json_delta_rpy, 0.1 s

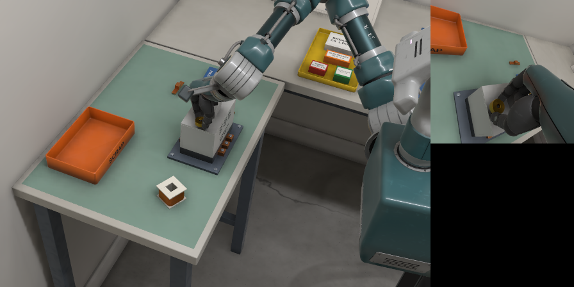R 471 -171 122, 0 0 -100, 64 -77 0, 9, tips 14 29 124, 15 62 125, 7 45 62, -10 43 56, -22 42 50. Base. Camera 294 740 977, 11 -70 -71, -97 -22 7

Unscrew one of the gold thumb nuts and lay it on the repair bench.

{"arm": {"position": {"x": 0.0, "y": 0.5, "z": 0.1}, "rotation": {"roll": -0.2, "pitch": 0.3, "yaw": 11.6}, "grip": 0.00, "thumb": {"thumb_x": 0.2, "thumb_y": -1.6, "thumb_z": 1.2}, "index": {"index_x": -0.1, "index_y": 1.8, "index_z": 1.0}}}
